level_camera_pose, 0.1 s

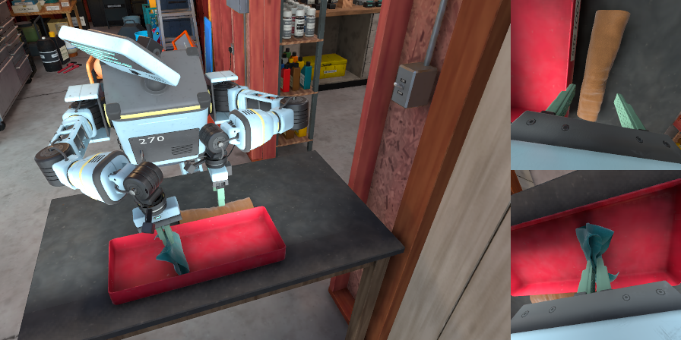R -242 688 666, 12 99 4, -94 13 -32, 5. L -122 695 869, 0 100 0, -29 0 96, 72. Base. Camera 782, 0 57 82, 100 0 0
R440672416512599504406513468005 L469674467500600500471500596072 B500500500

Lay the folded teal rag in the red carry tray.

R433677414518598507407519468006 L468677467
